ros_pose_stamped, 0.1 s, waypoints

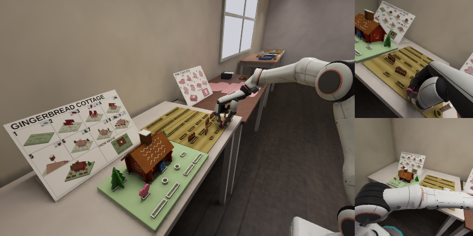R 555 -389 37, 2 22 -98, 98 19 6, 2, tips 21 55 177, 34 79 178, 9 77 178, -14 57 92, -30 56 83. Base. Camera 316 404 482, 51 -73 -46, -83 -55 -5
pose: {position: {x: 0.5550, y: -0.3890, z: 0.0370}, orientation: {x: -0.631, y: -0.768, z: -0.090, w: 0.064}}
gripper: {position: 0.0020}
thumb: {thumb_x: 0.0213, thumb_y: 0.0546, thumb_z: 0.1766}
index: {index_x: 0.0338, index_y: 0.0787, index_z: 0.1779}
middle: {middle_x: 0.0088, middle_y: 0.0770, middle_z: 0.1781}
ring: {ring_x: -0.0140, ring_y: 0.0568, ring_z: 0.0915}
little: {little_x: -0.0303, little_y: 0.0556, little_z: 0.0826}
base: {forward: 0.0000, left: 0.0000, turn_left: 0.000}

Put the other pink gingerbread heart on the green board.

pose: {position: {x: 0.5550, y: -0.3890, z: 0.0520}, orientation: {x: -0.636, y: -0.764, z: -0.088, w: 0.061}}
gripper: {position: 0.0000}
thumb: {thumb_x: 0.0224, thumb_y: 0.0641, thumb_z: 0.1738}
index: {index_x: 0.0328, index_y: 0.0737, index_z: 0.1769}
middle: {middle_x: 0.0084, middle_y: 0.0726, middle_z: 0.1763}
ring: {ring_x: -0.0140, ring_y: 0.0568, ring_z: 0.0875}
little: {little_x: -0.0293, little_y: 0.0566, little_z: 0.0786}
base: {forward: 0.0002, left: -0.0001, turn_left: 0.000}
